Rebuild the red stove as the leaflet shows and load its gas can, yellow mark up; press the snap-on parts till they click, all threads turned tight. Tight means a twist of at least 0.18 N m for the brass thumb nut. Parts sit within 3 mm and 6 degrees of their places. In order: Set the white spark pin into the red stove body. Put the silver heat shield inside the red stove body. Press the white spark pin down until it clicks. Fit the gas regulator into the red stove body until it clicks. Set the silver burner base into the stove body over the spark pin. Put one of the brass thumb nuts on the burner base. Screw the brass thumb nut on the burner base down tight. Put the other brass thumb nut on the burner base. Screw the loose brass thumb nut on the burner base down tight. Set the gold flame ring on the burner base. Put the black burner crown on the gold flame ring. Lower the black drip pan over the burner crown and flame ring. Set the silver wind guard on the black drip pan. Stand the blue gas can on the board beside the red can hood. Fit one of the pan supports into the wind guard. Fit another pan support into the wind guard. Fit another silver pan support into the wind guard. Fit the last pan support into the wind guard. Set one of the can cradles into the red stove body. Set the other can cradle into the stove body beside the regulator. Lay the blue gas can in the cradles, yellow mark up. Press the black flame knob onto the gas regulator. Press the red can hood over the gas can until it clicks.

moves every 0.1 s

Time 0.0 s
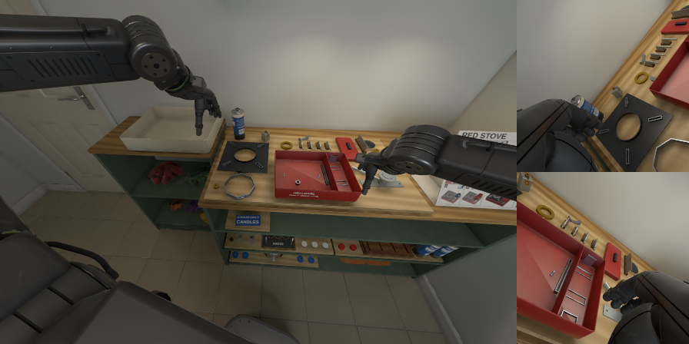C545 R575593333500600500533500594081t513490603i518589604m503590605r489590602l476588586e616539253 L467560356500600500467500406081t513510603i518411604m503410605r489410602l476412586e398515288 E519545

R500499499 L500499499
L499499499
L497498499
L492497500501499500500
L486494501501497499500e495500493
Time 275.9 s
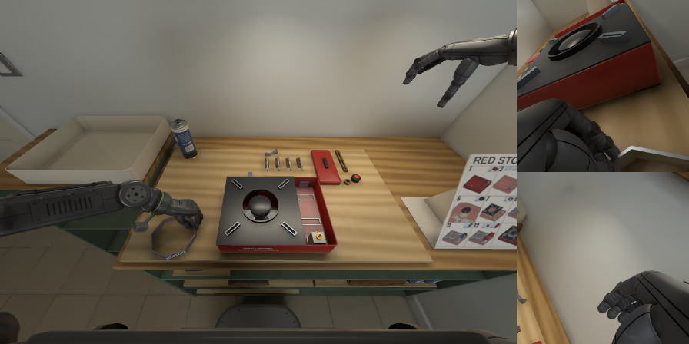C548 R590542346484595526450470581071t506488602i517571605m503573605r489577602l477576591e625545255 L448634310508598480407500462001t513468605i520455606m505455606r492466555l482467550e376557265 E500548

Lt502479490i498508495m499510494
Lt503479491r500500497l501500498
Li498509496l501500498
Lr500500498
Lm499510495r500500498l500500498
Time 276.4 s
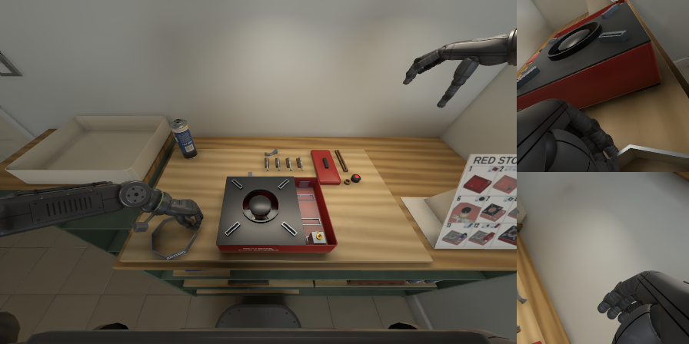C548 R590542346484595526450470581071t506488602i517571605m503573605r489577602l477576591e625545255 L448634309508598480407500462000t513466604i520455605m505455605r492466552l483467547e376557265 E500548

Lr500500498l500500498
hold
L499498499r500500498l500499498
L499490499
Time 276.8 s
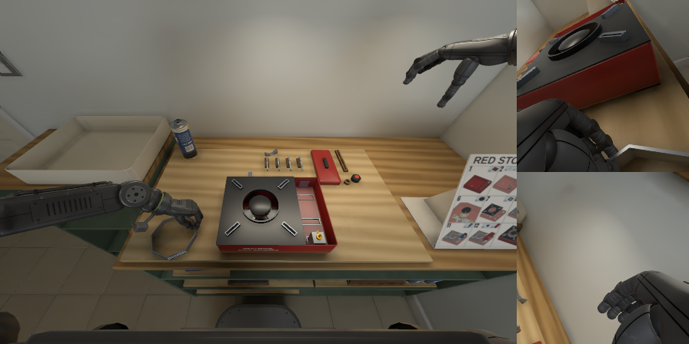C548 R590542346484595526450470581071t506488602i517571605m503573605r489577602l477576591e625545255 L448634309508598480407500462000t513466604i520455605m503456605r492466550l482467545e376557265 E500548

L500480500
L504472500501500501500r500499498l500499498
L509467501
L519460503501500501500e503484506
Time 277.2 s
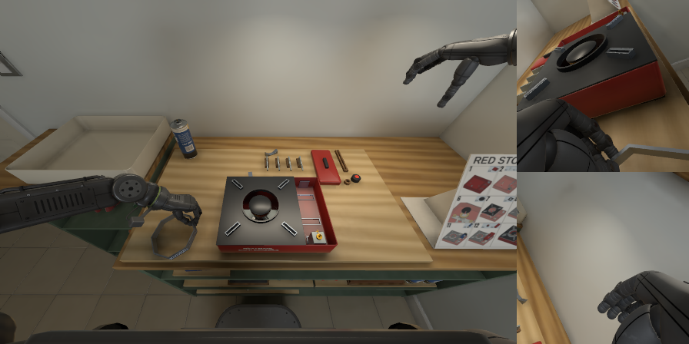C548 R590542346484595526450470581071t506488602i517571605m503573605r489577602l477576591e625545255 L449627310508598481407500462000t513467604i520455605m503456605r492466548l482466544e376555263 E500548

L529453505502500502500t502479491r500499499
L536449507502500503500
L541447507503500503500
L546452508503500503500
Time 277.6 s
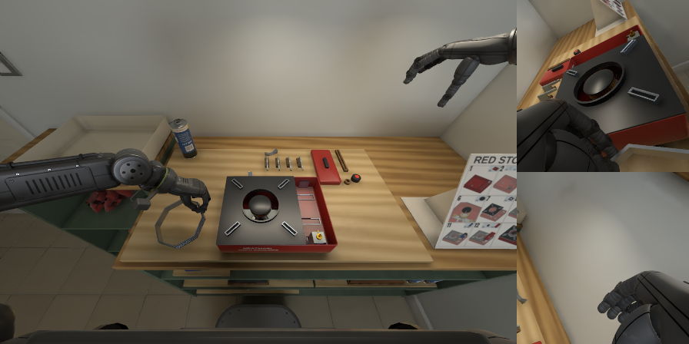C548 R590542346484595526450470581071t506488602i517571605m503573605r489577602l477576591e625545256 L460609312504599484407498462000t513467604i520455605m503457605r492465547l482465543e379547269 E500548

L552459509503500502500e531470541
L558472511503500502500e540469547
L563483512502500502500e549471550
L566492513503500502500e556476549
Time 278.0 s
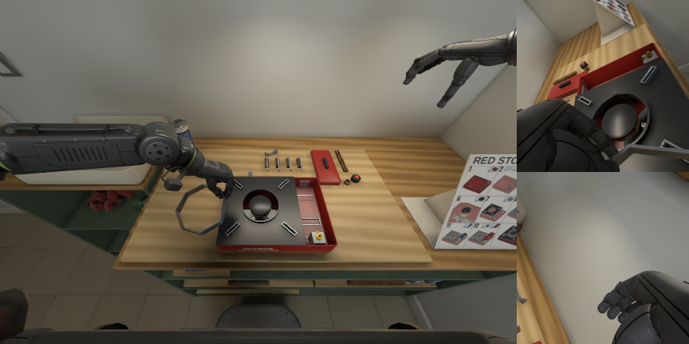C548 R590542346484595526450470581071t506488602i517571605m503573605r489577602l477576591e625545255 L479599316501599487407496462000t513467604i520455605m503457605r492465547l482465543e391537284 E500548

L567496513503500502500t501479491m501508496r499499500e562480546
L567499513503500502500e564484541
L565500512503500502500e565489535
L559504511503500502500e560494528
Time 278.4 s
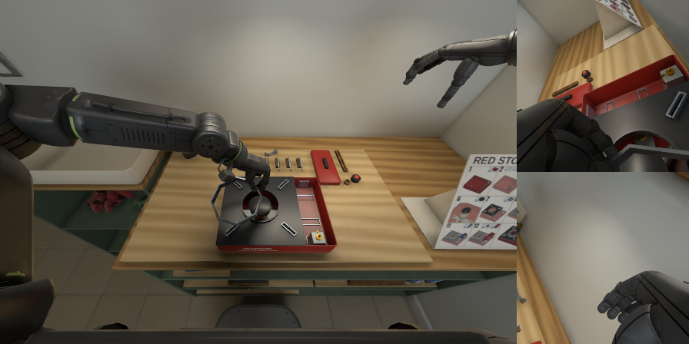C548 R590542346484595526450470581071t506488602i517571605m503573605r489577602l477576591e625545255 L502598321497599489408494462000t512467604i519455605m505456605r491464547l482465543e412531298 E500548

L549509509503500501500e553501522
L531517506e535506515
L515523503
L503519500
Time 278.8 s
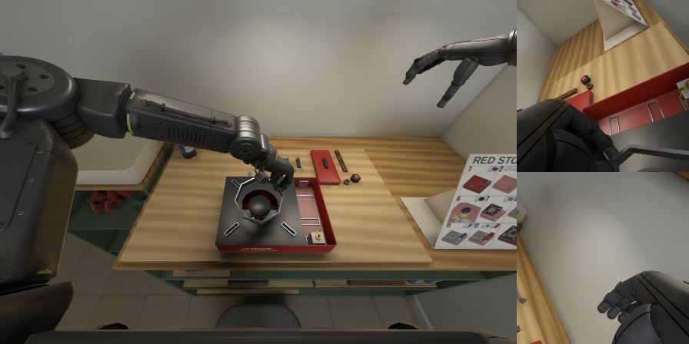C548 R589542346484595526450469581071t506488602i517571605m503573605r489577602l477576591e624545255 L515603324496600491408493462000t512467605i519455605m505456605r491464547l482465543e426531304 E500548

hold
L498503499
hold
hold
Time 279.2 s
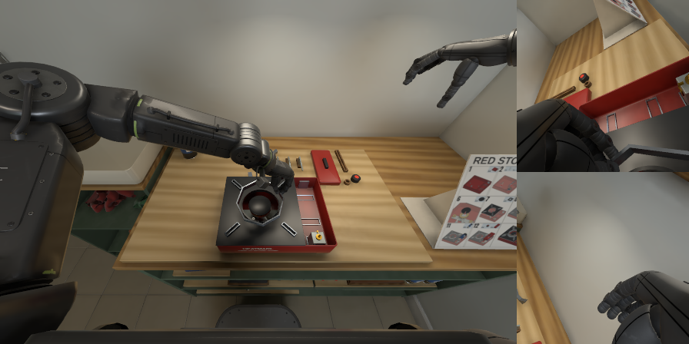C548 R590542346484595526450470581071t506488602i517571605m503573605r489577602l477576591e625545255 L515605324497600492408494462000t512467605i519455605m505456605r491464547l482465543e427533305 E500548

L500503500500504501500
L500506500499508502500
L500509500499508502500
L499510499t501479490i498508497
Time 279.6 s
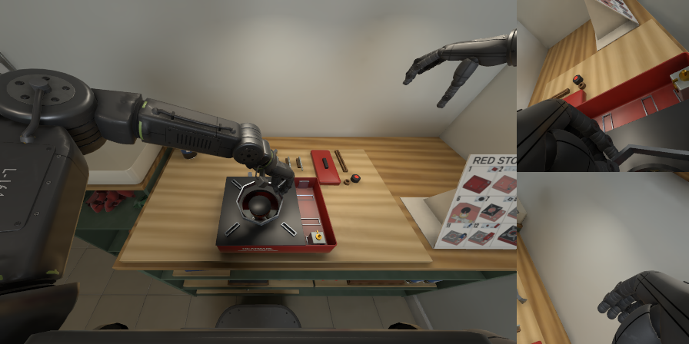C548 R590542346484595526450470581071t506488602i517571605m503573605r489577602l477576591e625545255 L516607324494599491405492468000t512467605i519455605m505456605r491464547l482465543e427535306 E500548

L499510500500502500500
L500509500
L500507502
L500506502
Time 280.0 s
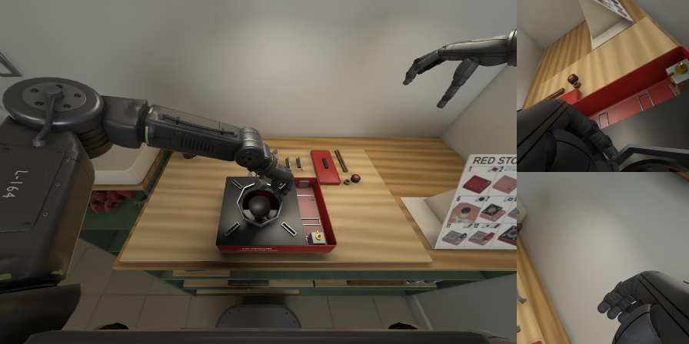C548 R590542346484595526450469581071t506488602i517571605m503573605r489577602l477576591e625545255 L516611325494599491405492470000t512467604i519455605m505456605r491464547l482465543e428538307 E500548

L500507503
L500509502
L500511501
L500510500
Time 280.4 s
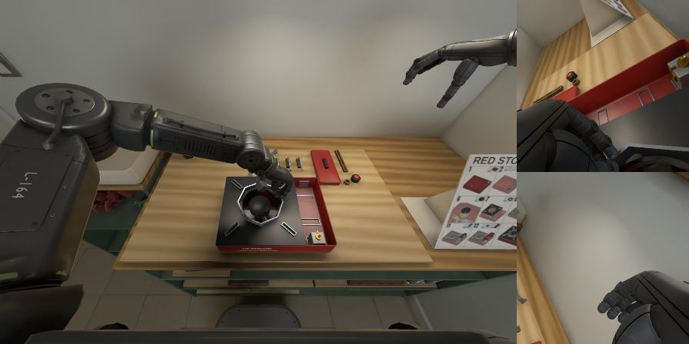C548 R590542346484595526450470581071t506488602i517571605m503573605r489577602l477576591e625545255 L516614326494599491405492470000t512466604i519455605m505456605r491464547l482465543e429540307 E500548

L499507499
hold
hold
Lt500485493i499507497m500507496
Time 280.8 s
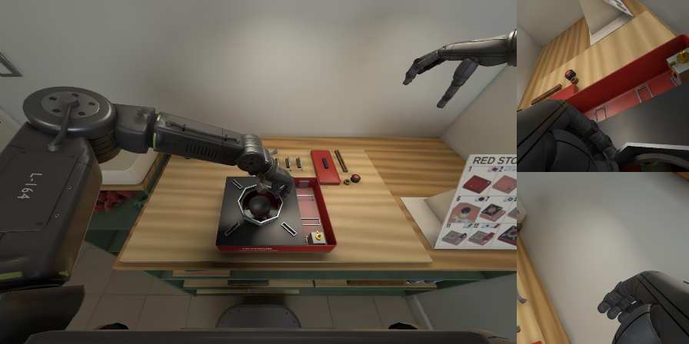C548 R590542346484595526450469581071t506488602i517571605m503573605r489577602l477576591e625545255 L516615326494599491405492470000t512466604i519455605m505456606r491464547l482465543e429541308 E500548

Lt500495498i500502499m500502499
Lt500501500i500499500m500499500
Lt500501500
Lt500502500i500498500m500498500
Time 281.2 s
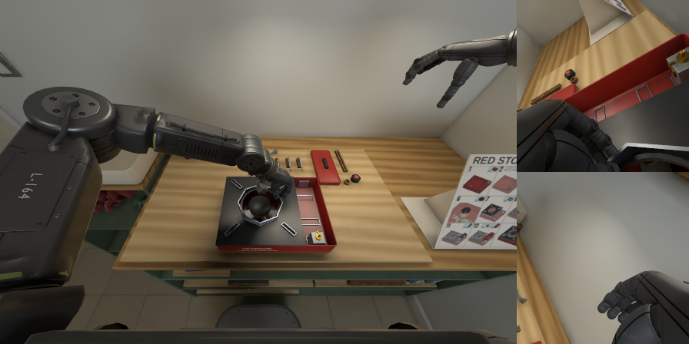C548 R590542346484595526450470581071t506488602i517571605m503573605r489577602l477576591e625545255 L516616326494599491405492470003t512468604i519453605m505454606r491464547l482465543e429541308 E500548

Lt500502500i500498500m500498500
Lt500506500i500494500m500493500r500501501l500500501
Lt500506500r500501504l501502502
Lt500504500r500501503l500501504
Li501499500r500501505l500501503
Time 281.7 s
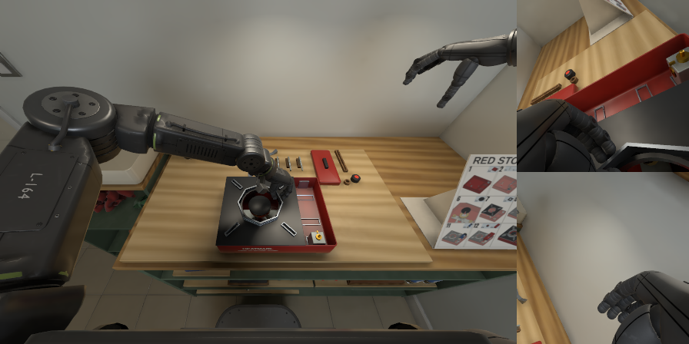C548 R590542346484595526450470581071t506488602i517571605m503573605r489577602l477576591e625545255 L516616326494599491405492470014t512474604i519448605m505447606r491465550l482467545e429541308 E500548

Lm500500499r500501504
Lr500501504l500500503
hold
Lr500500502
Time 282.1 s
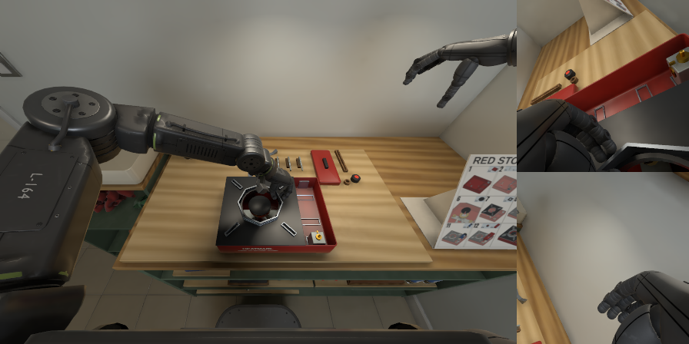C548 R590542346484595526450469581071t506488602i517571605m503573605r489577602l477576591e625545255 L516616326494599491405492470014t512474604i520448605m505447605r491466555l481467549e429541308 E500548

Ll501500501
Ll501500501
hold
L499495499e501494499
L499486499e500491498
L500477499
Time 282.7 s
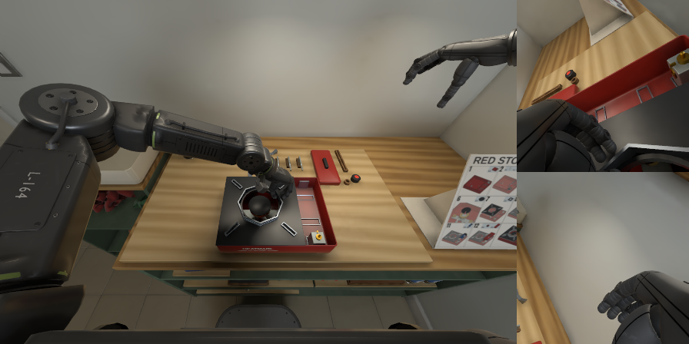C548 R590542346484595526450470581071t506488602i517571605m503573605r489577602l477576591e625545255 L516614326494599491405492470014t512474604i520448605m505447605r491466556l482467550e429539307 E500548

L500470499
L499468498
L498469498
L499477499
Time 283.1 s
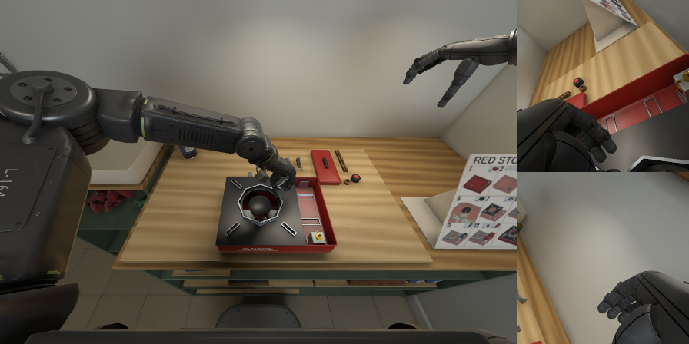C548 R590542346484595526450469581071t506488602i517571605m503573605r489577602l477576591e625545255 L516605326494599492405492470014t512474604i520448605m505447605r491466556l482467550e427535306 E500548

L499486499
hold
hold
hold
hold
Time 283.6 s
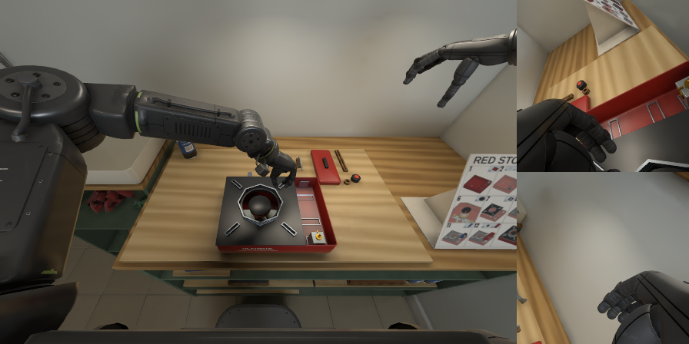C548 R590542346484595526450469581071t506488602i517571605m503573605r489577602l477576591e625545255 L516600326494599491405492470014t512474604i520448605m505447605r491466556l482467550e427534305 E500548

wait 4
Lt500501501i500498501
Lt500508502i500489502m500494502r500501504l500501501
Lt500521502i499476502m500482503r500500519l501503511
Lt500531499i498470499m499474502r498480541l499493532
Lt501529497i497474497m498473500r497452543l495465540
